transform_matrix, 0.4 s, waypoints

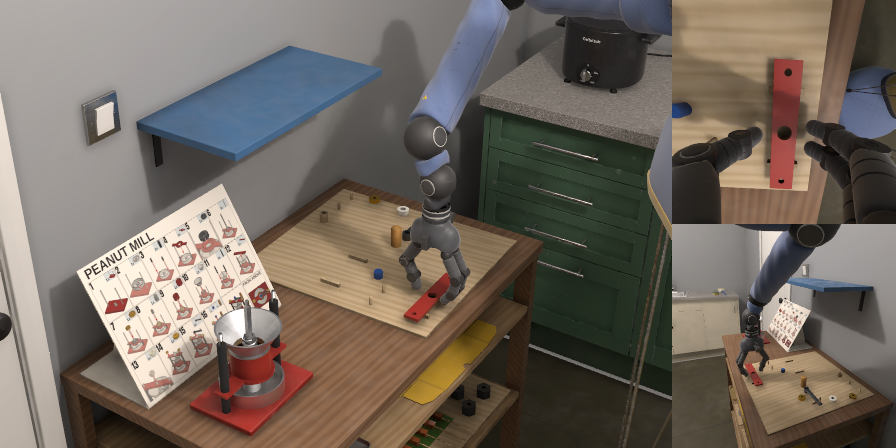R 526 -382 847, 0 0 -100, -84 54 0, 55, tips 0 -40 176, 15 38 178, -15 38 178. Base. Camera 715 1521 2129, 1 -86 -51, -100 0 -1
matrix: -0.542 -0.840 0.004 0.526 -0.840 0.542 0.000 -0.382 -0.002 -0.003 -1.000 0.847; gripper: 0.055; thumb: 0.000 -0.040 0.176; index: 0.015 0.038 0.178; middle: -0.015 0.038 0.178
base: 0.000 0.000 0.000

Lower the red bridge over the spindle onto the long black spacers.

matrix: -0.543 -0.840 0.006 0.525 -0.840 0.543 0.001 -0.382 -0.004 -0.004 -1.000 0.827; index: 0.015 0.037 0.178; middle: -0.015 0.039 0.178
